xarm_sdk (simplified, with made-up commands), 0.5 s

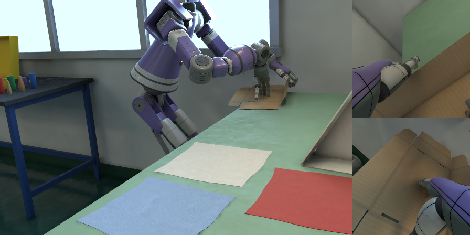R 443 -107 820, -1 -25 -97, 2 97 -25, 96, tips 15 -6 124, 25 140 101, 8 152 104, -14 130 109. L 529 51 829, 0 5 -100, -100 -9 0, 0, tips 65 -96 80, 23 -80 104, 5 -84 111, -13 -79 106. Base. Camera 755 -1840 1228, -37 89 -27, 93 37 -8
right.set_servo_cartesian([442.7, -107.2, 819.9, -165.7, -0.5, 178.8])
right.set_gripper_position(850)
right.move_thumb(15.2, -6.4, 124.4)
right.move_index(24.6, 140.1, 101.3)
right.move_middle(7.5, 151.6, 103.8)
right.move_ring(-14.4, 130.4, 109.0)
left.set_servo_cartesian([529.2, 50.5, 829.3, 180.0, 2.8, -85.0])
left.set_gripper_position(0)
left.move_thumb(64.5, -95.6, 79.7)
left.move_index(22.8, -80.2, 104.4)
left.move_middle(4.8, -83.9, 110.9)
left.move_ring(-13.3, -78.8, 106.3)
base.move(0.0, 0.0, 0.0)

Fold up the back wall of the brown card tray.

right.set_servo_cartesian([439.6, -107.2, 812.5, -163.4, -1.9, 179.3])
right.move_thumb(15.2, -6.5, 124.4)
right.move_index(24.8, 139.5, 102.0)
right.move_middle(-4.4, 151.2, 103.5)
right.move_ring(-11.8, 128.6, 110.1)
left.set_servo_cartesian([529.7, 50.9, 828.9, 179.9, 2.8, -85.0])
left.move_middle(4.8, -84.4, 111.5)
left.move_ring(-13.3, -78.6, 106.3)
base.move(0.1, 0.0, 0.0)
